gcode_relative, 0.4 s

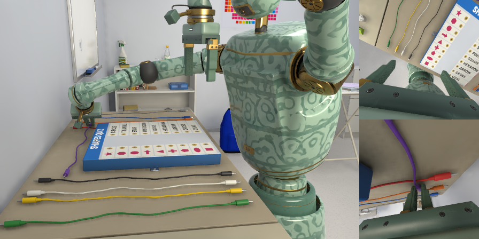R 632 -448 16, -19 -68 -71, 96 -27 0, 11. L 426 123 273, 0 0 -100, 0 -100 0, 110. Base. Camera 776 802 359, -39 -88 -26, -92 40 1

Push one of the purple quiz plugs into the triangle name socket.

T1 G91 G1 X-12.6 Y31.1 Z61.4 A14.0 B-3.9 C-3.8 S0.0
